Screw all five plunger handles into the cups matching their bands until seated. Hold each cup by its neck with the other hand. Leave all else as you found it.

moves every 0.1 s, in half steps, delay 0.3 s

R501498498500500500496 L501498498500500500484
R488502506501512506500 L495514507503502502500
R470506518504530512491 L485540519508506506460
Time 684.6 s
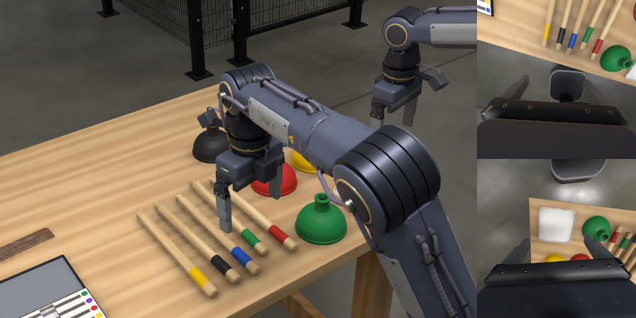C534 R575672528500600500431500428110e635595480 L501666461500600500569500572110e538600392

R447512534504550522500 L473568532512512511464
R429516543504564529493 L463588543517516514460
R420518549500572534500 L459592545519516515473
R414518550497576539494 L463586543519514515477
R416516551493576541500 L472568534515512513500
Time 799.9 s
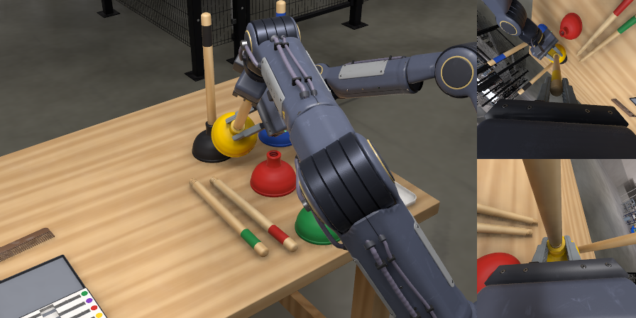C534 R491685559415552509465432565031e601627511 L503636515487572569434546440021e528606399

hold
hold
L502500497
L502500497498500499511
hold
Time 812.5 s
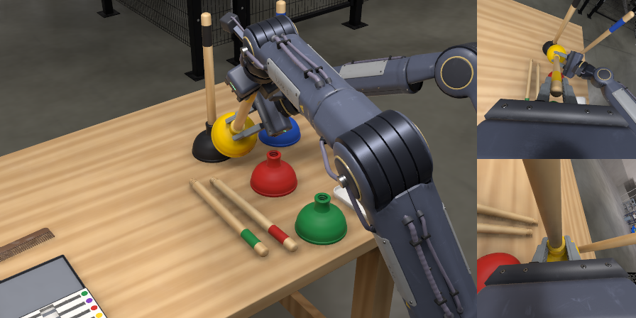C534 R491685559415552509465432565031e601627511 L503637516488572569588476541021e539601402

L501500498484590586500
L501500498484588586500
L501500498484590586500
L501500498484590586500
L501500498485588585500
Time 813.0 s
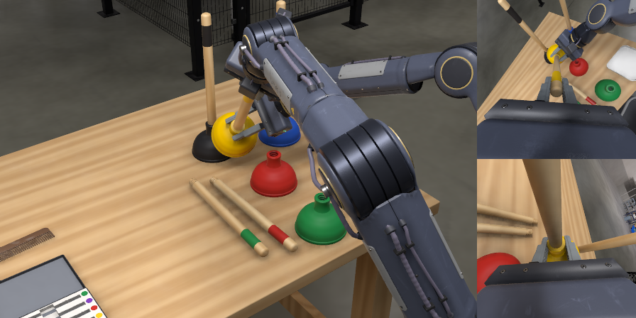C534 R491685559415552509465432565031e601627511 L502638516488572569580548464021e534603401

L501500498484590586500
L501500498484590586500
L501500498485588585500
R501498498500500500500 L501498498502486487500
hold
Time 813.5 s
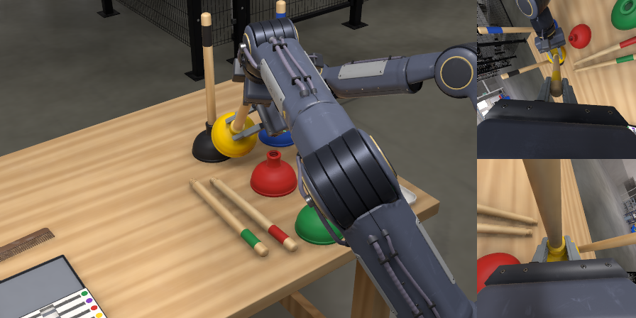C534 R491685559415552509465432565031e601627511 L502638516487572569482566427021e530605400

hold
hold
hold
L502498497496524524500
L504498498491550548500
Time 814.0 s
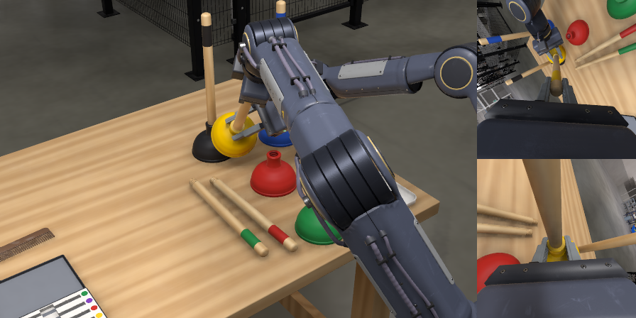C534 R491685559415552509465432565031e601627511 L502638516487572568480566427021e529606400

L502500497489564561500
L501498498490560556516
L501498498494538537500
hold
hold
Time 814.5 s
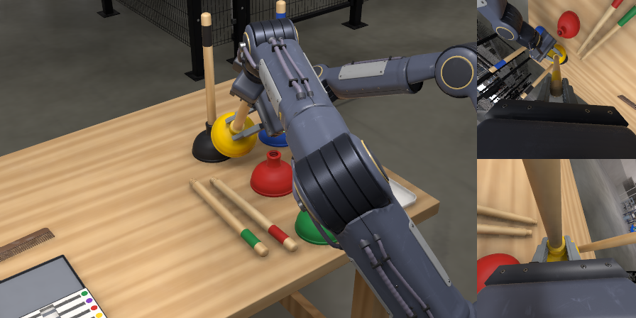C534 R491685559415552510466432565031e601627511 L502638516487572569439549438021e528607400

hold
hold
L501496496
L505480482
L508462464
L512444448
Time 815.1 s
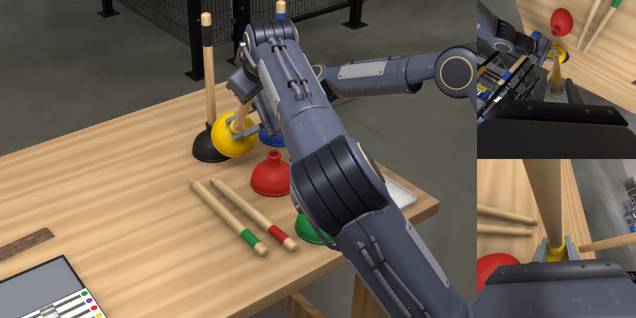C534 R491685559415552509465432565031e601627511 L502638516487572569427540445037e527607400

R507496497497500500500 L512442440500498497500
R525492503488500499500 L511474456502484487500
R549488510478500500500 L509520480503468475500
R575482518467500499500 L513554492502452462500
R592480518455500498500 L516566494505442455500
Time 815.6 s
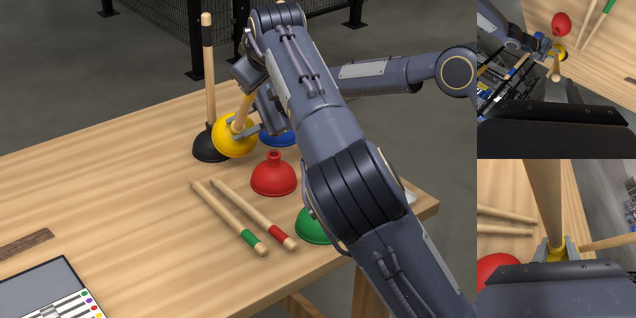C534 R492685559415552508465433566031e601627511 L504627505487572569428541444037e530604392

R599476518452500496500 L516570491507436451500
R601478519453500494500 L517570490508434450500
R601476519454500490500 L515570489508432450500
R599482518454500490500 L514572490510432451500
R592506518456500489500 L516570491510432454500
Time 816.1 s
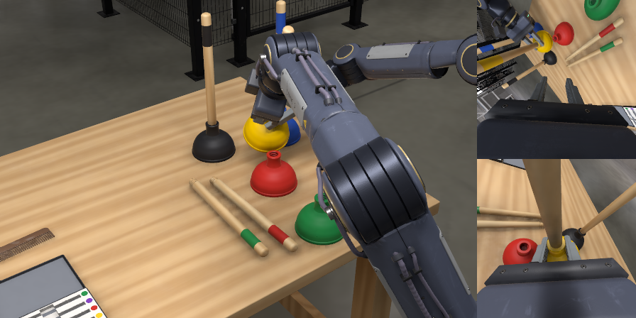C534 R515680564417554488464464586031e614623516 L508644503482574564488563423037e535601388

R586534516461500490500 L516572491513430453500
R556566510474500492500 L516572491513430453500
R527582504488500496500 L515572489515430454500
R507582497 L515570489514430456500
R502562497 L515570489515430457500
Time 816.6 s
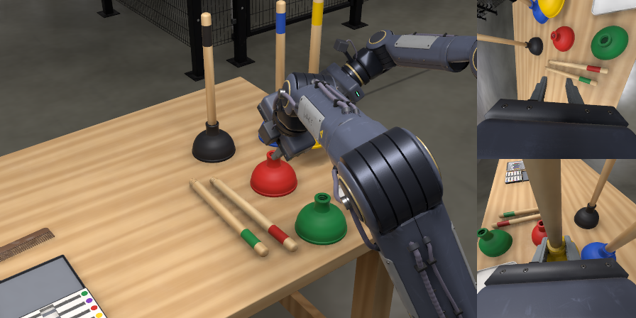C534 R536685569422554470463498593031e621628523 L511663501476577559557560445037e539599391

R501540498 L514570490517428458500
R500524497 L515572489518428457500
R501508498 L515570489519430459500
L515570489519430459500
R501500498501500498500 L513562492518436467500
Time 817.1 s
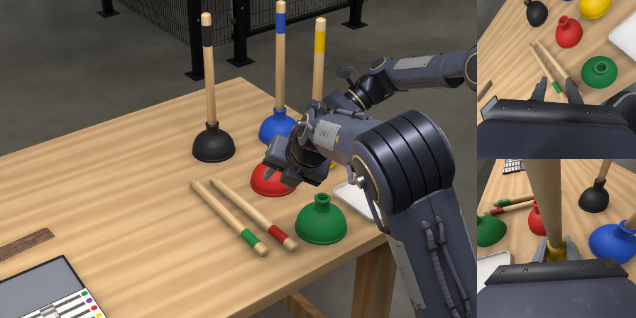C534 R537699569422554469463500593031e620634527 L515679499471579554592538495037e543598397

L510552492515444471500
L509538494512458479500
R500500497501500498521 L506526495509470484500
L503514495506484492500
hold
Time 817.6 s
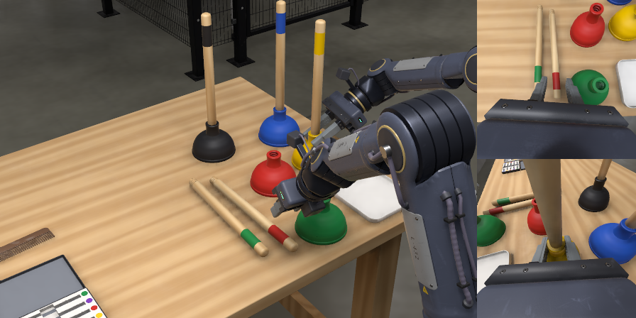C534 R537700569422554469463500593031e620634527 L518695498467581549587506550037e553598409

hold
hold
R502498497
hold
R501498498
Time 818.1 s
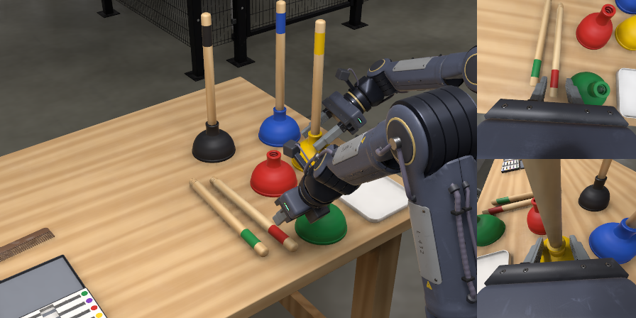C534 R537700569422554469463500593052e620634527 L518698497466581548581500558037e556598413

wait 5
R500498497
hold
hold
R519480504
R541460511
R565440516500502500500
R573434507500506500500
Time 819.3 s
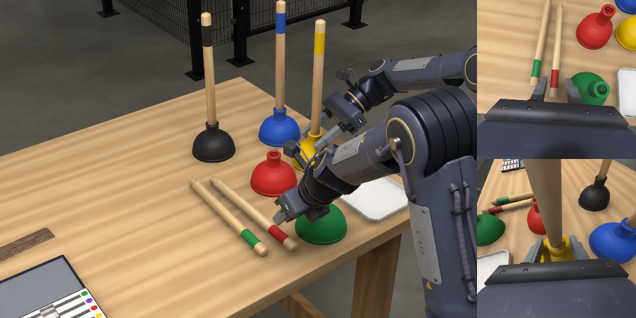C534 R537700569422555469463500593052e620634527 L518698497466581548581500558037e556598413

R556446468500516500500
R530466429501524498500
R497486403501530498500
R471500402501532498500
R440508422498534499500
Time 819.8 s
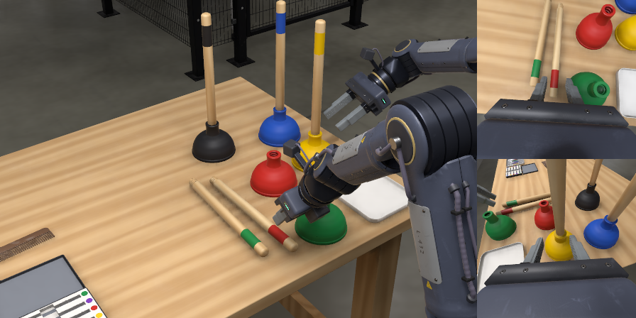C534 R552687568420554475471500596052e633618517 L518698497466581548581500558037e556598413

R415510443498536499500
R410508469500532500500
R417506483500526500500
R431504494500520500500e457508499
R449500496502514501500e466508500
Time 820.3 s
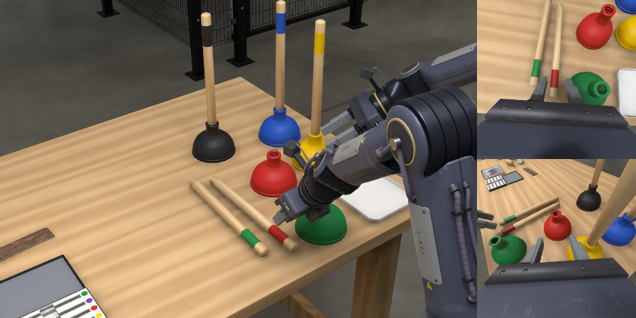C534 R541687549417555498497500600052e635608507 L518698497466581548581500558037e556598413

R472500498500508503500e482506502
R487498498500504503500e491504503
Re496502502
R498498499 L501500498
hold
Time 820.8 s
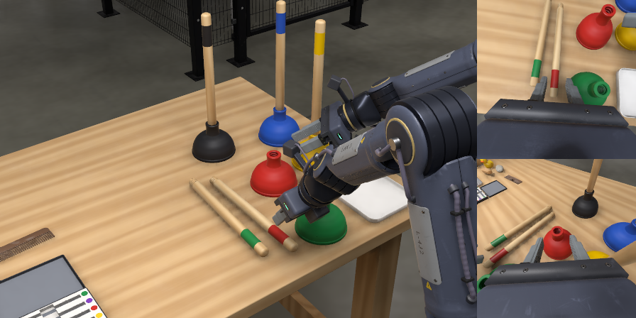C534 R525689547417555511513500599052e627609506 L518698497466581548581500558037e556598413

hold
R490510500 L495512504
R479522502501500498497 L490526510
R465536505 L487542515
R458540505 L488550514500502500497
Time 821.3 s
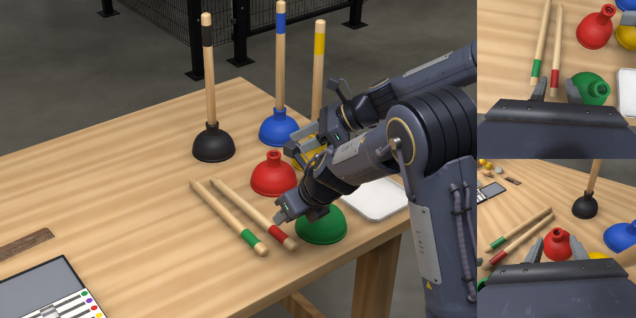C534 R524689547417554512514500599052e626610507 L518698497466581548581500558037e556598413

R458534505 L491548509
R465526505500502500497 L496540502
R473518501 L501530498
R483512500500500500497 L501522498
R491504499 L501510498500500500497
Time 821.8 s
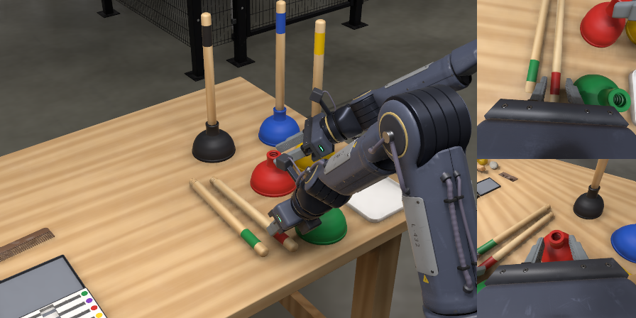C534 R516697549417555512514500599049e618616512 L515709501466581548582500558037e556603424

R497502498502500501497
hold
R501500498500500500497 L501500498500500500497
R501498498
R501500498500500500497 L501498498500500500497
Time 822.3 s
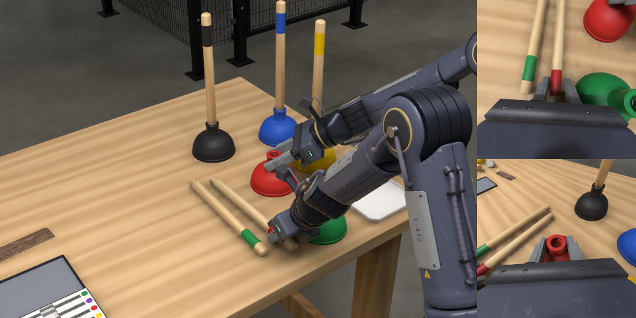C534 R511701549417555512514500599040e614620513 L515714501466581548582500558031e559605429

L500498497
R501500498500500500497 L500498497500500500497
hold
L501498498500500500497
hold
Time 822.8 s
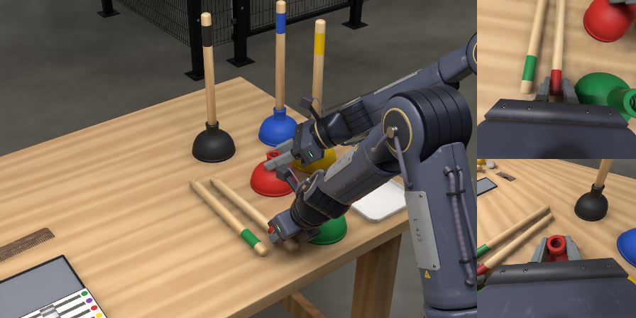C534 R511701550417554512514500599035e615620514 L515714501466581548582500558025e559605429

hold
L501498498500500500496
L501498498500500500509
hold
hold
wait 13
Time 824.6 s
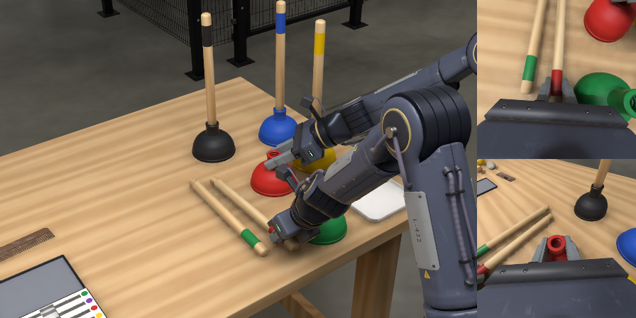C534 R511700550417554512514500599033e615620514 L515714501466581548582500558021e558605429

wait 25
L501490498502500501500
L501478498
L500458500502500501500
L496440502503500502500
L493422507
L489412512505500503500
L486412517
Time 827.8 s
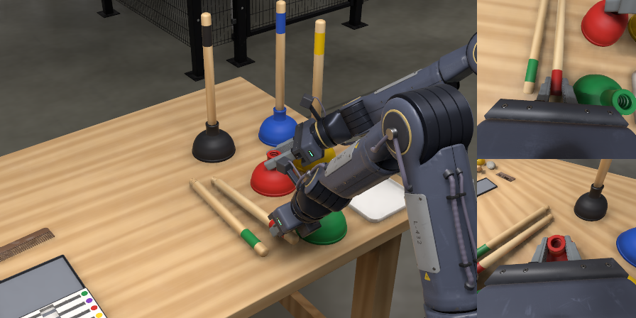C534 R511700550417554512514500599033e615620514 L515706501465580549582500558021e557602423

L484412523505500503500
L478414528505500503500
L474416533505500503500
L475426536
L476440534503500502500
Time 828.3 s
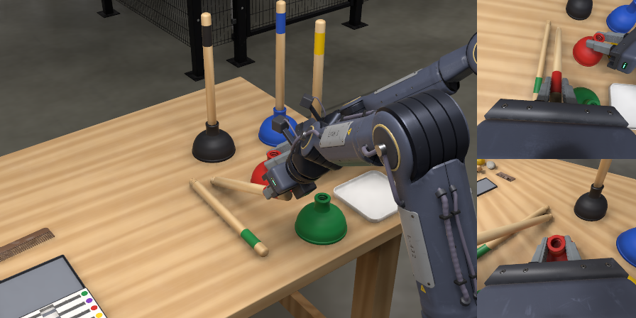C534 R511700550417554512514500599032e615620514 L512686506464578551582500558021e552599412

L482456526
L487470518503500502500
L493484507
hold
hold
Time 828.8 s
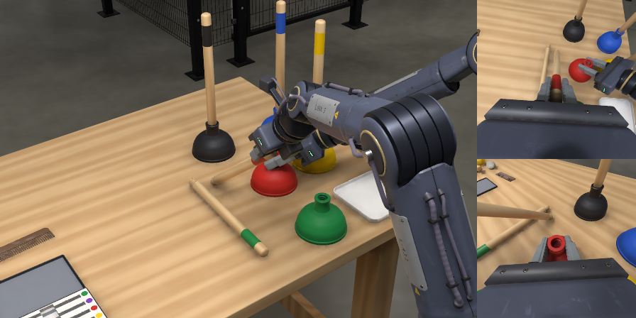C534 R511700550417554512514500599032e615620514 L506671514462576553582500558021e548600411

hold
hold
R501500496501500498494 L501498498500500500490
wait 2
R501496496 L501494498
R499476494500498500500 L501472498
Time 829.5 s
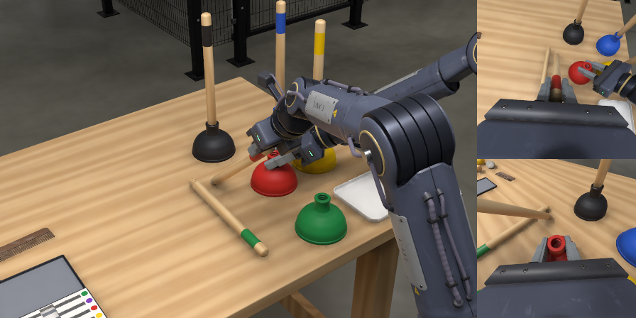C534 R511700550417555512515500599032e615620513 L505670515462576553582500558021e548600412

R495454494503496502500 L500444497
R483442486513488506500 L501416496
R472450478521478508500 L502400497
R461464475528472509500 L505390496503496495500
R461480475529472511500 L511392488505490489500
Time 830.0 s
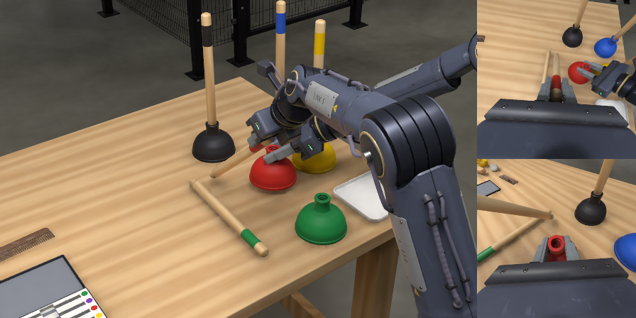C534 R511695549416554511513498599030e615617511 L505662515462576553582500558021e548600410

R463486476531474512500 L520400475507476476500
R464486475531474512500 L531406466508464464500
R462484474531474512500 L539414459510456458500
R462486474530476513500 L538426456508454457500
R467488477528478512500 L532444464506456460500
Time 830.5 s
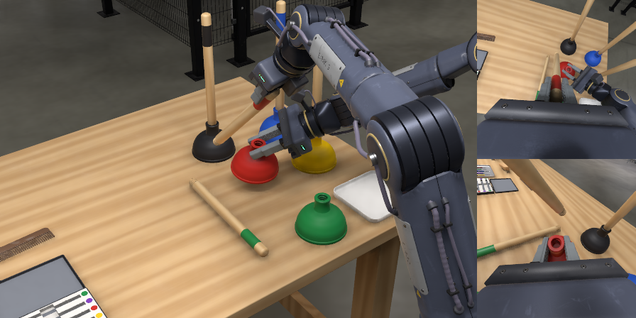C534 R501688543411544503491474596029e614619513 L508636511466579551574489567021e549598406

R474490482524482512500 L522464476504462466500
R479490485519488508500 L508496496504476481500
R485494487513492506500 L497518508
R493494493507494505500 L493520510
L497510505500500500500
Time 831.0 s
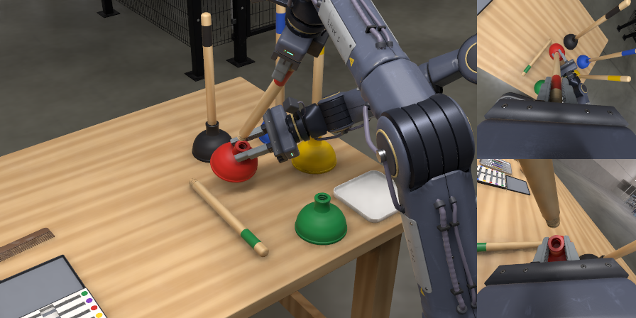C534 R492685537406535495477449583028e612627518 L516622504476586545535464586021e552597406

hold
hold
hold
L501504498
L500510500
L499512502
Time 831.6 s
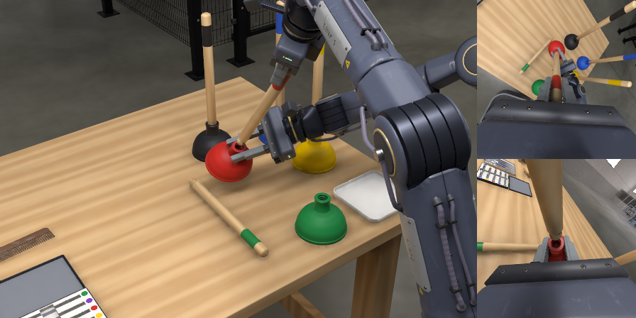C534 R491685537406533494475446580028e612628519 L515625505476586545535464587021e551598407

L498510503
L499508502
L499506502
L499504502
L499504502
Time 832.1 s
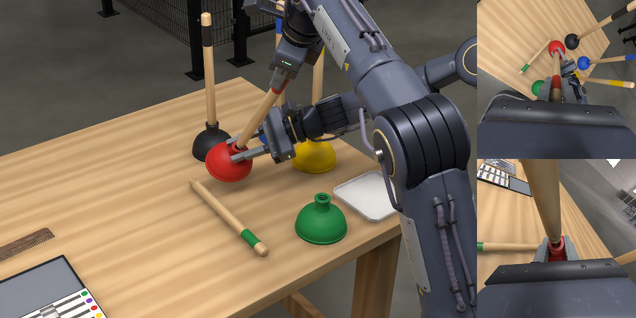C534 R491685537406533494475446580028e612628519 L514627506476586545535464587021e551598407

L499504502
L500504500499504502500
L500500500492520511500
L502500501485536521500
L503500502483546527500
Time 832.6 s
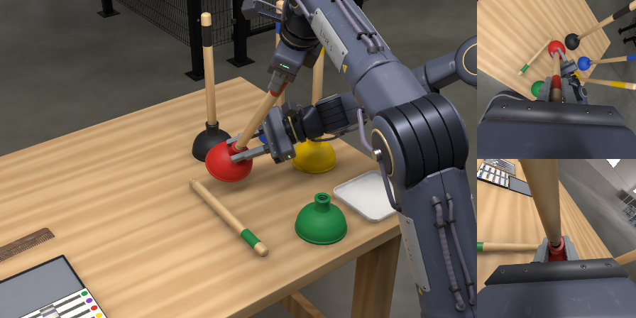C534 R491685537406533494475446580028e612628519 L514629507476586545535464587021e550598408

L502500501482548529500
L502498501481550528500
L503500502479550530500
L506500502479552530500
L504500501480554532500
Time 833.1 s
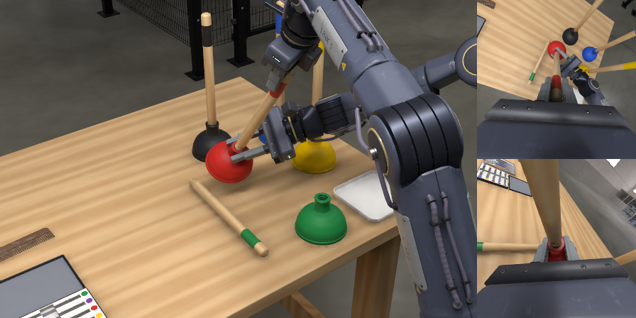C534 R491685537406533494475446580029e612628519 L514629508474587542569486571021e550599411

L504502501478558536500
R502498497500500500504 L504502501475562536500
L506502499473568539500
R501498498 L504502498470572543500
L505502496470580547500
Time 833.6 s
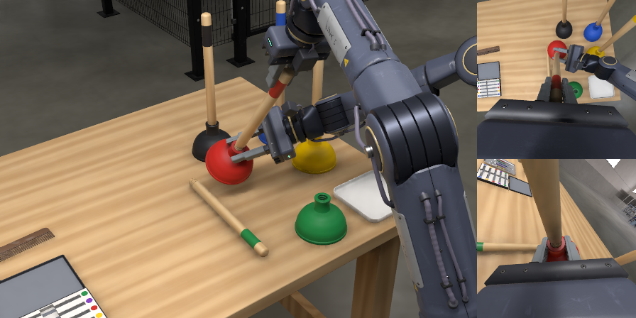C534 R491685537406533494475446580032e612628519 L515630509470587539592516535021e549600412

R501498498500500500504 L505504496466588552500
L505504493464594555500
L505504493463598557500
L503502492462592554500
L503502492463588553500
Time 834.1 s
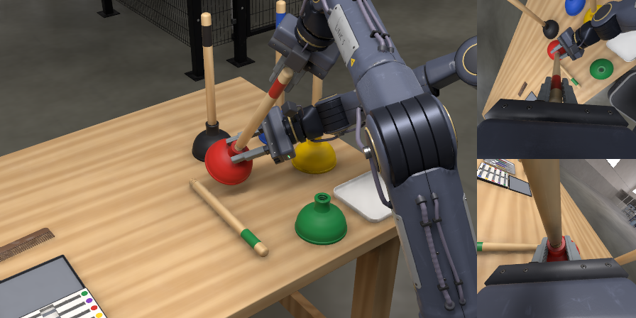C534 R491685537406533494475446580032e612628519 L516631509463584540572554455021e548599409

L503502492466588552500
L501502491466590552500
L499502492466586549500
L499500492466588549500
L498496489465590551500
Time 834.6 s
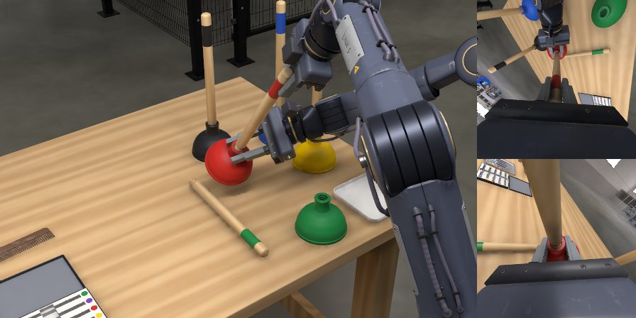C534 R491685537406533494475446580032e612628519 L517632508459579546495548412021e546598403

L499492487467582548500
L501492491478552531500
L503494495492520511500
hold
hold
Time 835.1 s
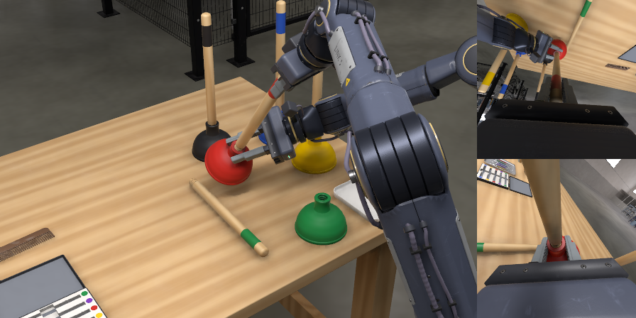C534 R491684536406533493475446580032e612627519 L516632506464577553418500443021e542599397

L501498498
R502502501
hold
hold
L501498498
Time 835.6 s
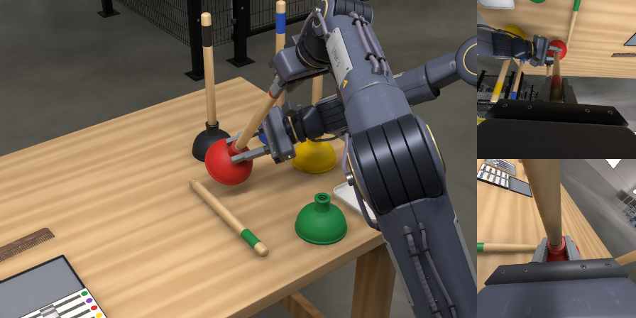C534 R491685536406533493475446580032e612627519 L516632506464577553415497447021e542599397

hold
hold
hold
R501498498500500500490 L502498497500500500511
hold
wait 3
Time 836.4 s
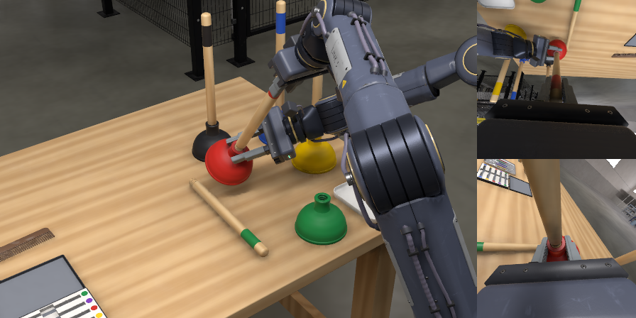C534 R491685537406533494475446580032e612627519 L516632506465577553415498447021e542599397

L500494497508476486500
L501488496519440462500
L502486497528414446500
L501490498530406440500
L500490500533406438500
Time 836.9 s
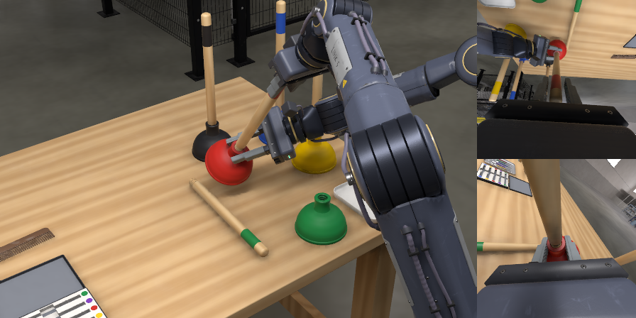C534 R491685537406533494475446580032e611628519 L515632506464577553419502442032e542599398

L500490503536408438500
L500492500537406440500
L500496500537404443500
L501498498536402445500
L501498498538402446500
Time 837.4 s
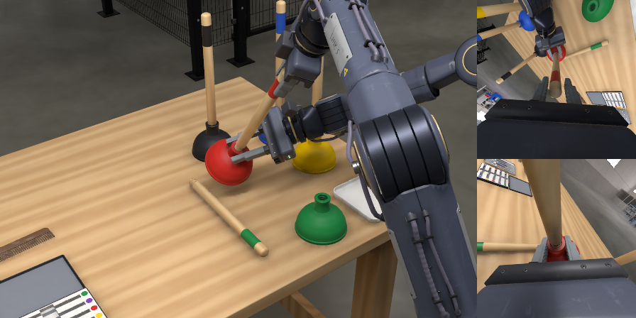C534 R491685537406533494475446580032e611628519 L515629506468582547506551414032e545599403

L501498498538404446500
L502498497538406446500
L502498497538404446500
L501498498538402446500
L501498498537404447500
